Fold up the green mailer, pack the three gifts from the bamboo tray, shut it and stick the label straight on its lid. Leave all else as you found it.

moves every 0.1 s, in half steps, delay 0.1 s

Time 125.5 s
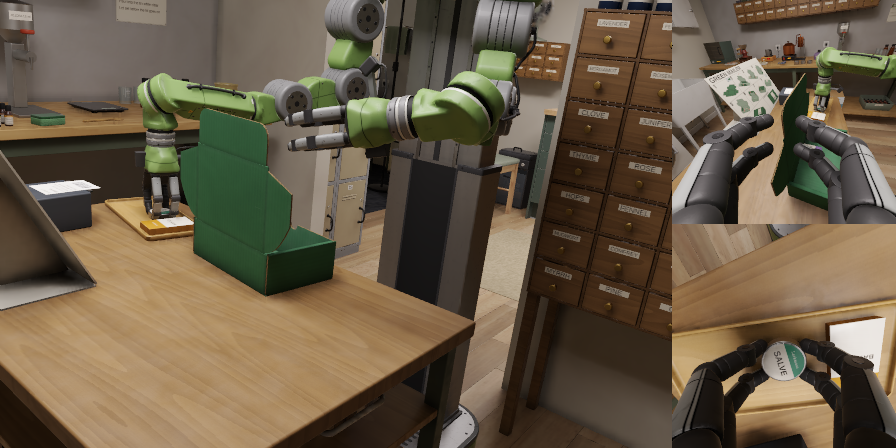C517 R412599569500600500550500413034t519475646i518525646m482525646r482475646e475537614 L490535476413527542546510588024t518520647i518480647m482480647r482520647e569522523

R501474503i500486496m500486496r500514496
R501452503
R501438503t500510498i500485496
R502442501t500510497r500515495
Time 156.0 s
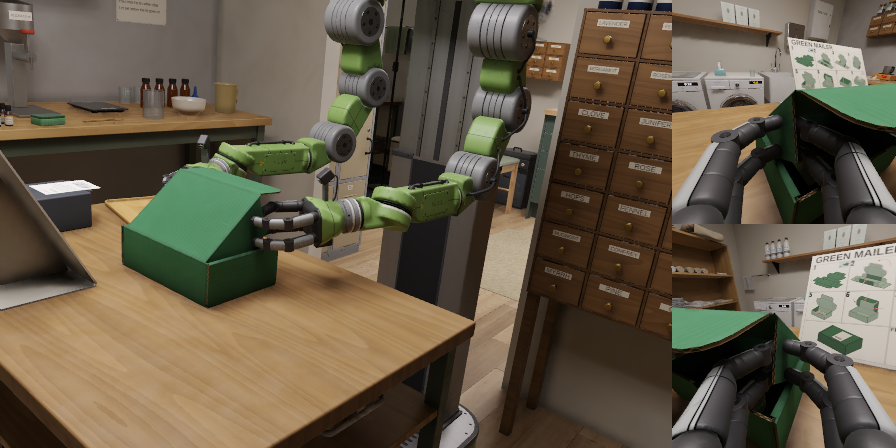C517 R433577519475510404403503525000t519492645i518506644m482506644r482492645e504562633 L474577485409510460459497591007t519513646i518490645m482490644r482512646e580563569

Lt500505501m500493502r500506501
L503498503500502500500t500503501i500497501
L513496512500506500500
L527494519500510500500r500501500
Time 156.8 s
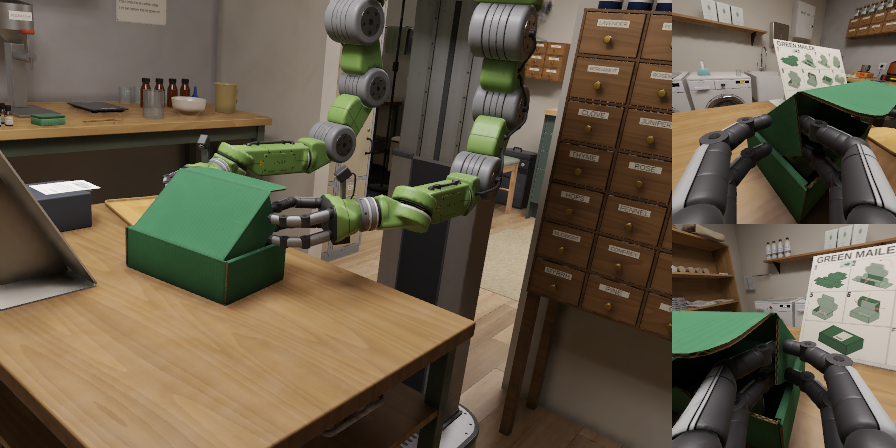C517 R433577519476510403403503524000t519492645i518505644m482506644r482493645e504562633 L482576491404511473472497596029t519523647i518478646m482478646r482523647e584564573

L562480452490520498500t500499499i500496500m500496500r500496498
Rm500484493 L539484451478522495500t500502499i500496500m500496500
Rt500516491i500478487m500477486r500522487 L511488457464526492500t500503500i500496500m500496500r500497498
L489490463454530490500r500501499
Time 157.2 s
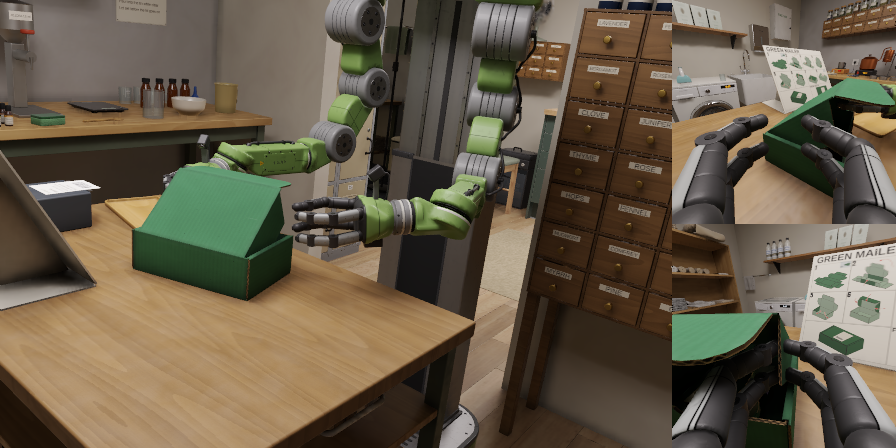C517 R433577519476510403403503524000t519493645i518506644m482507645r482494644e503562633 L493572484401510487487504599037t519527647i518474647m482474646r482528647e582563565

L480492468452530489500t500503500i500497500m500497500r500503500
L477490471452530491500i500497500m500497500
L476488473450530491500t500504500i500496500m500496500r500504500
L475488477451532489500r500503500
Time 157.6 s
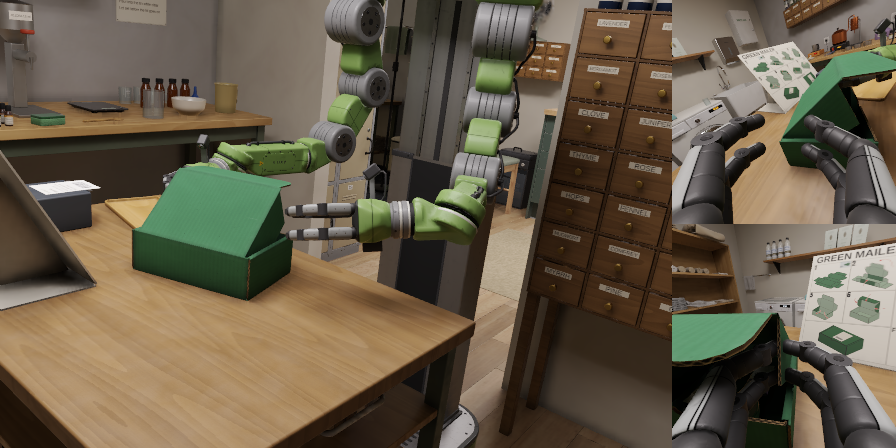C517 R433577519476510403403503524000t518492645i518505644m482506644r482493644e504562633 L490571478401515504509537593044t519530646i518470647m482470646r482530646e577560548

L474486479452530489500t500504500i500496500m500496500r500504500
L473486481452530489500
L474488485451530489500t500503500i500496500m500496500r500504500
L473486487450530491500t500502500
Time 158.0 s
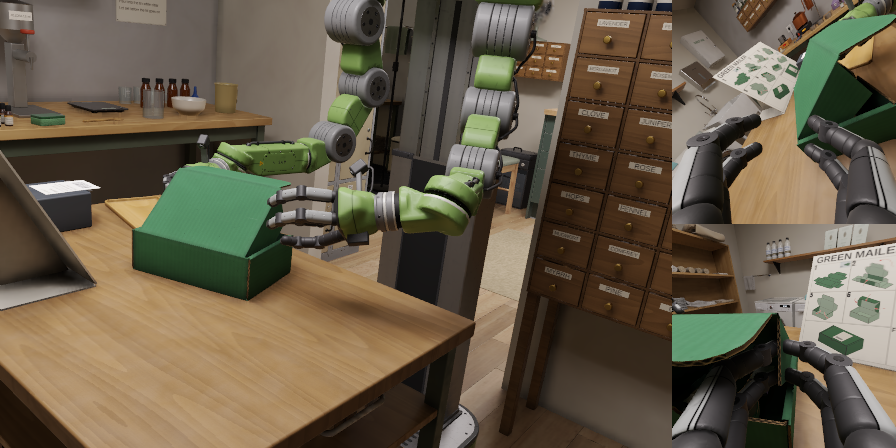C517 R433577519476510403403503524000t518492645i518505644m482506644r482493644e504562633 L485569473405525519531564570052t519534647i518466647m482466646r482533646e571553534

L473488491452530491500t500503500i500496500m500496500r500504500
L473488493452530489500
L474490496451530489500t500504500i500497500m500496500r500504500
L473490498450530491500m500498500
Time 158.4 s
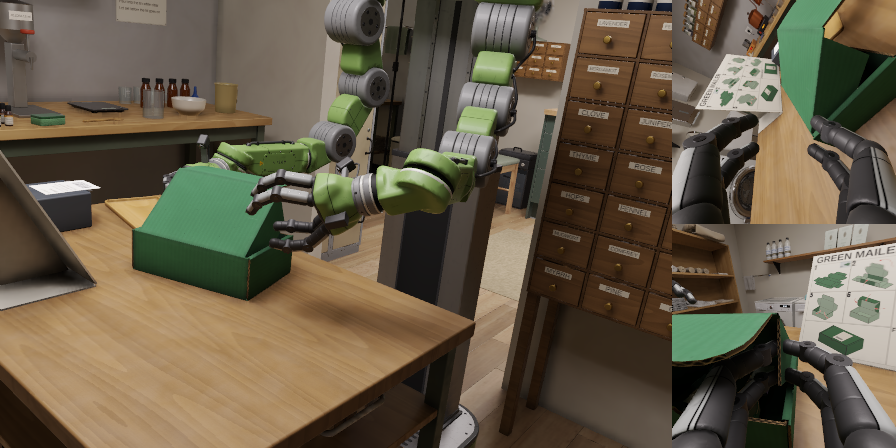C517 R433577519476510403403503524000t518492645i518505644m482506644r482493644e504562633 L479567471412540527548580536059t519537646i518462647m482462646r482537646e564546525

L474492500452530491500t500504500i500496500m500497500r500504500
L473494504454530490500i500497500
L469512513460524492500t500503500i500497500m500497500r500503500
Ri500480488r500521488 L466524521468518494500
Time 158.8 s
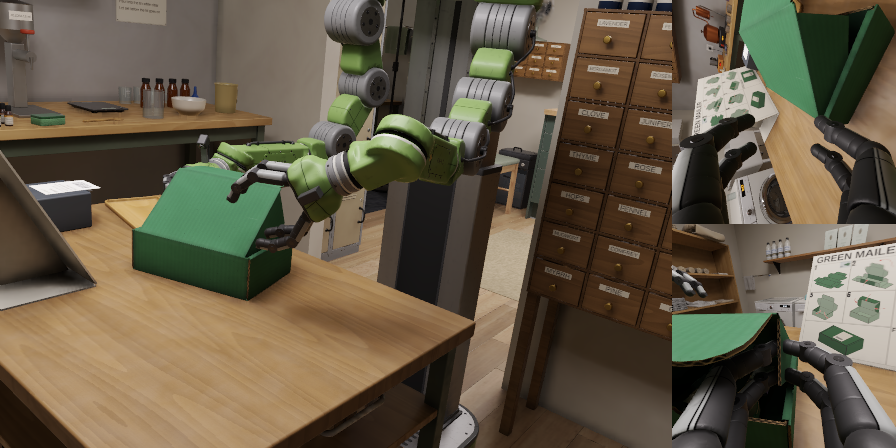C517 R433577519476510403403503524000t518492645i518505644m482506644r482493644e504562633 L474567470422555529556582496067t519541646i518459647m482459646r482541646e558540521

L478520517482510497500
L493506508
L501500503
hold
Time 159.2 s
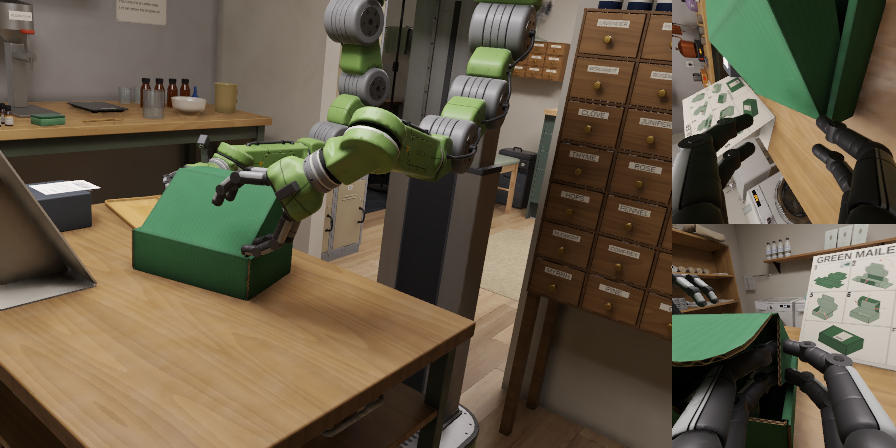C517 R433577519476510403403503524000t518492645i518505643m482506644r482493644e504562633 L469570473426561527557579478069t519543646i518458647m482458646r482543646e555540522

L505496504500498500500
Re498508499 L516498519500488500500e503502503
Re498506499 L530500538500478500500e534550559
L540500551500472500500
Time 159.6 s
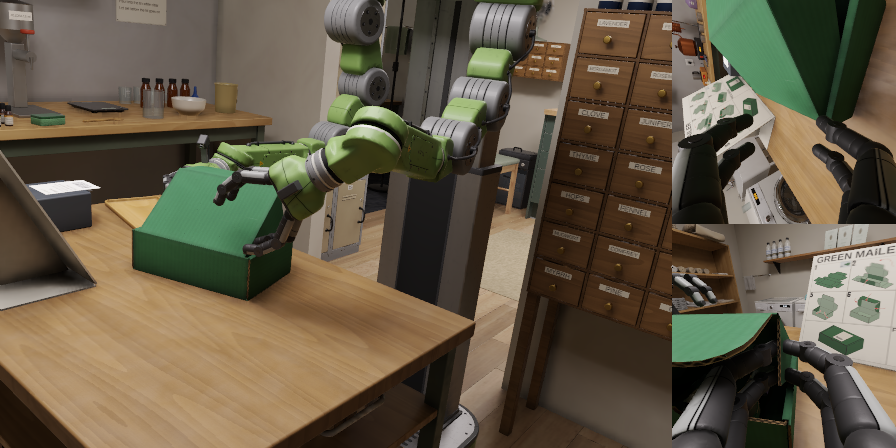C517 R433577519476510403403503524000t518492645i518505643m482506644r482493645e504563633 L470570474425561525558579480070t519543646i518458647m482458646r482543646e556541524

L543500554500470500500
L540496551500472500500
L533502548502474501500
L502506538502484501500
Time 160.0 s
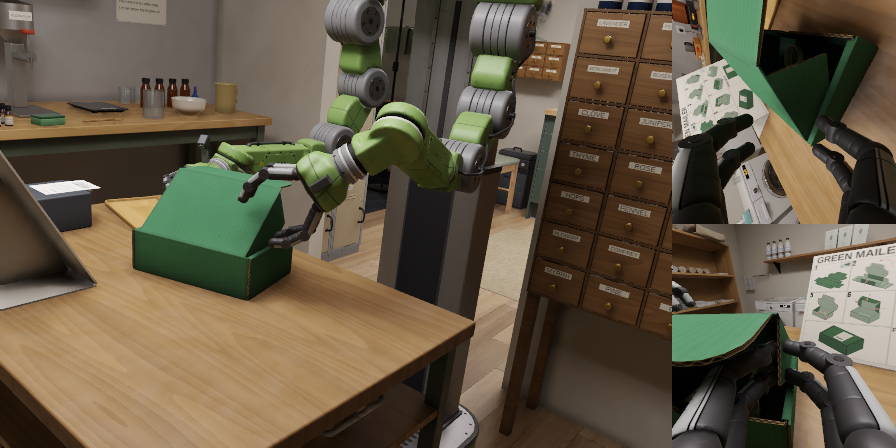C517 R433577519476510403403503524000t518492645i518505643m482506644r482493645e504563633 L478570484422562509561579492070t519543646i518458647m482458646r482543646e565554541

L474512528
L468518515500500494500
L481522505499500487500
L490522503498500484500
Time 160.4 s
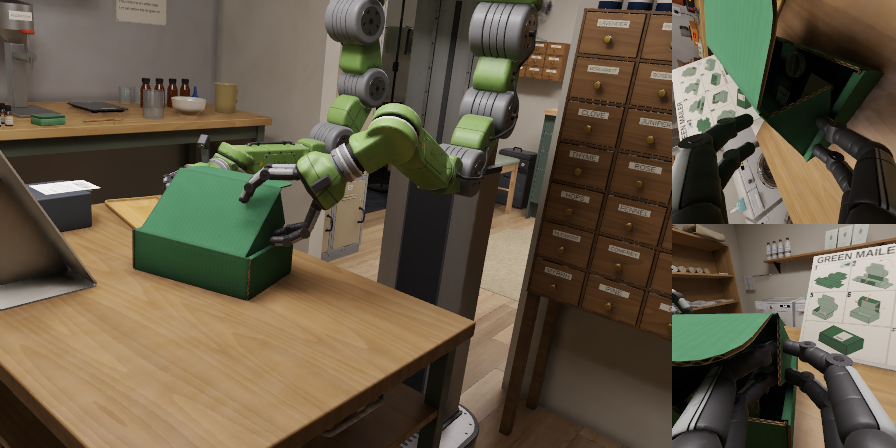C517 R433577519476510403403503524000t518492645i518505643m482506644r482493645e504563633 L476573489422563504563578497070t519543646i518458647m482458646r482543646e566557547

Rt500513494i500485492m500482490r500516492 L495520502500500485500
Rt500504498i500494498m500493497r500506498 L497516503500500489500
Rt500499500i500501500m500501500r500499500
Rt500499500m500501500 Lt500505501
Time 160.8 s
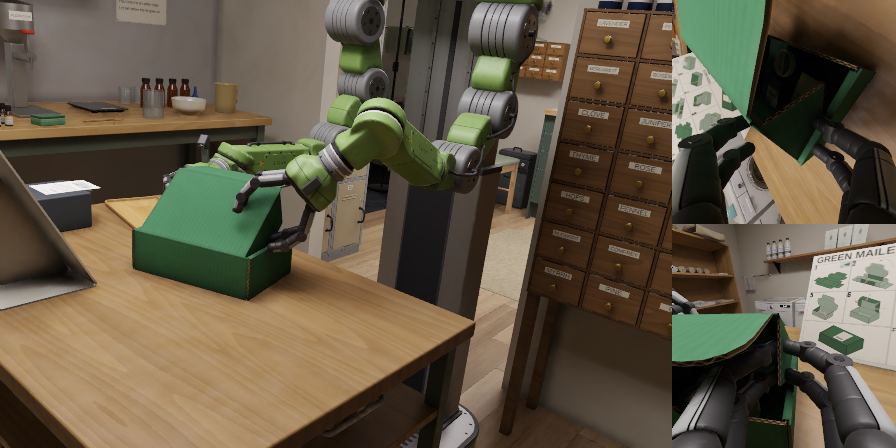C517 R433577519476510403403503524000t518492645i518505644m482506644r482493645e504563633 L475576489429570503570571497066t519539646i518458647m482458646r482543646e563555546

Rt500498500i500501500m500501500r500499500 Lt500506501
Rt500498500i500501500m500502500r500498500 Lt499507501
Rt500494500i500506500m500506500r500494500 Lt499508501
Rt500491500i500514501m500513501r500489500
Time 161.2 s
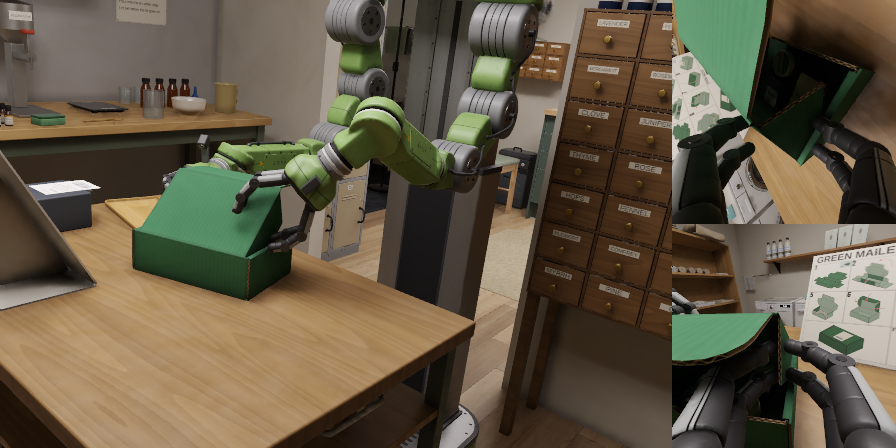C517 R433577520476510403403503524003t518489645i518508644m482509644r482491645e504563633 L475576489430571503571570497066t518539646i518457646m482458646r482543646e563555545

Rt500491501i500513502m500512502r500490501 Lt500509501
Rm500508502r500493501 Lt500510501
R499500502500498500500m500503501 Lt500511501i500499500
R500498506500488500500r500498501 Lt500511501
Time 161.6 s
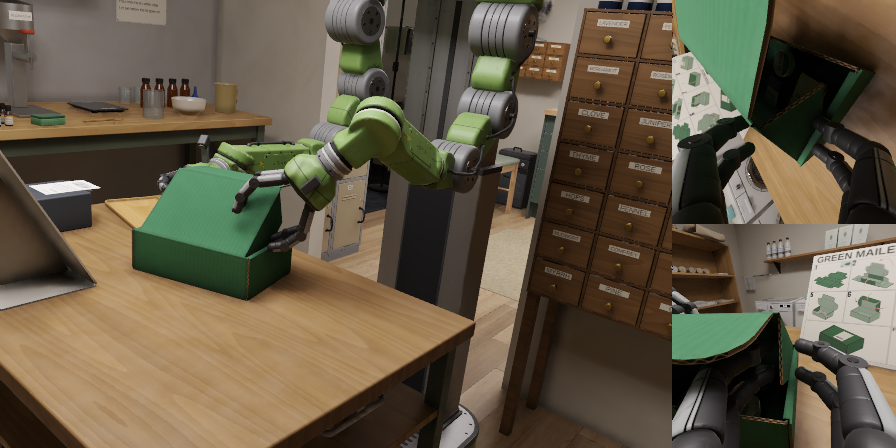C517 R433577519476510403403503524025t518479646i518521646m482521646r482480646e504563633 L475576489430571503571570497066t518539646i518457646m482458646r482543646e563555545

R501498513500476500500t500499500 Lt500512501
R500498515500470500500
R500498515500468500500 Lt501512501i500501500
R500498515500468500500 Lt501513501
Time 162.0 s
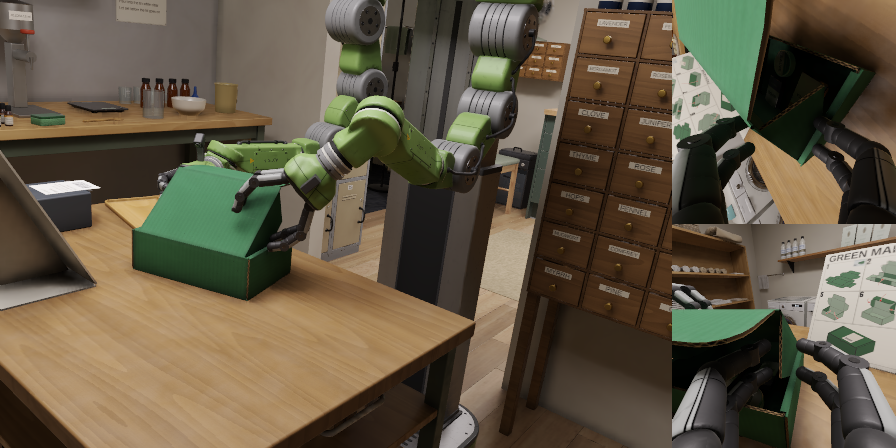C517 R434577521490510401401503511027t518478646i518522646m482522646r482478647e500563631 L474575489430571503571571497068t518540646i518457646m482458646r482543646e563555545

R503498520501468498500 L501512503
R507496542501466498500 Lt500513501
R507490563500464500500t500502500i500498501m500498500r500502500
R478484566500470500500t500503499i500497499m500496499r500505498 Lt500514500
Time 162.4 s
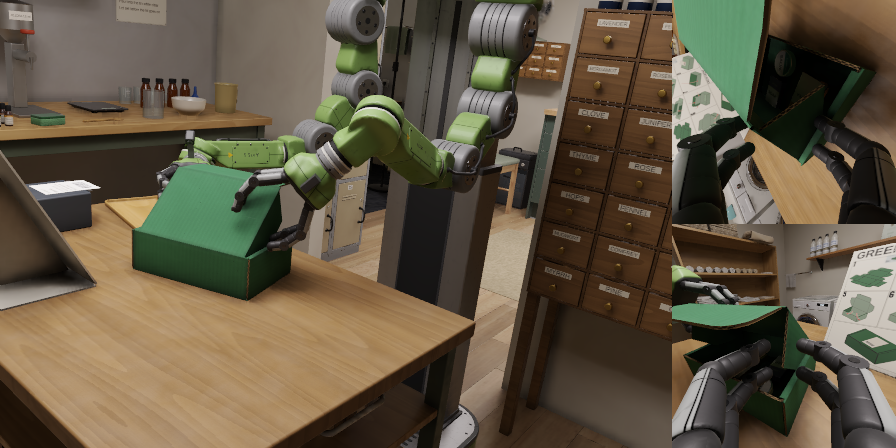C517 R435576526512510401401504488028t518478646i518522646m482522646r482478647e492562628 L474575489430571503571570497068t519541647i518457646m482458646r482543646e563555545

R446478554501478503500t500508498i500489497m500488497r500513496
R448472544504482512500t500501500i500498500m500498500r500502500 Lt500512500i500504500m500504500r500496500
R474466537506478524500t500506499i500491498m500492498r500508498 Lt500502500i500510500m500510500r500490500
R507460531507474535500t500498501i500504502m500505502r500495502 Lt500501500
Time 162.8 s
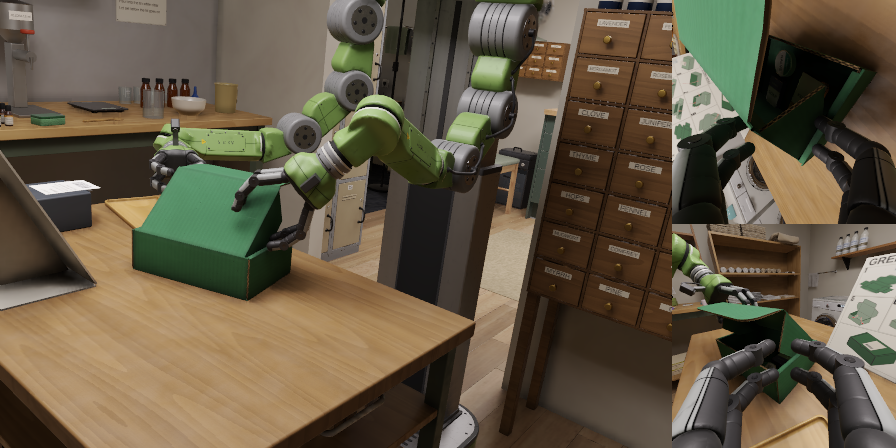C517 R428572538529511405404500471016t518483645i518515645m482514645r482486645e481558627 L474575489430571503571571497068t518542647i518457646m482458646r482542646e563555545

R531454525510472545500 Lt500496500i500512499m500511499r500489499
R545456522510472549500t500496501r500494502 Lt500495500i500514499m500509499r500491499
R550456516510470549500t500499501m500502501 Li500515499m500507499r500493499
R553460506511470548500
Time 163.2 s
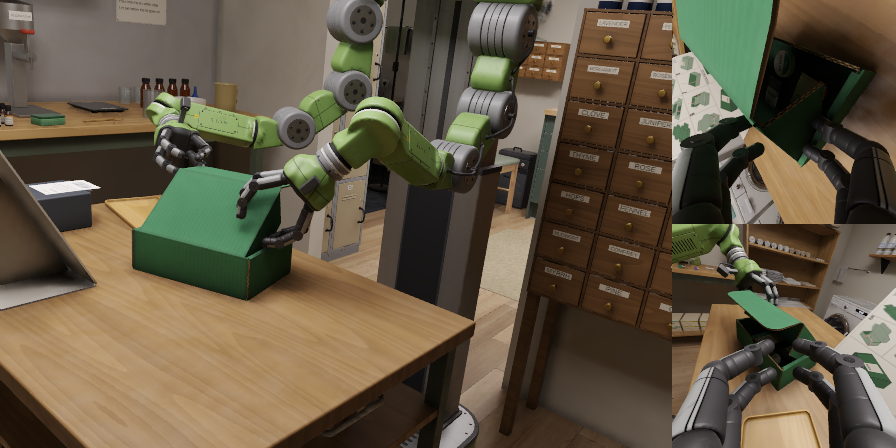C517 R432564544540527413415476453020t518482646i518518647m482518647r482482646e479555627 L474576489429571503571571497061t518538646i518461646m482471646r482530646e563555546

R561464494509472542500t500502500i500499500m500498500r500501500 Li500510499m500501500r500499500
R571470479507478535500t500503499i500494498m500494498r500506498 Lt501500500i500506499m500497501r500503501
R579476469506482528500t500502500i500498500m500497500r500502500 Lt500501500i500505499m500496501r500504501
R586482459505482526500t500503499i500496499m500495499r500504499 Lt500502500i500504500m500495501r500505501
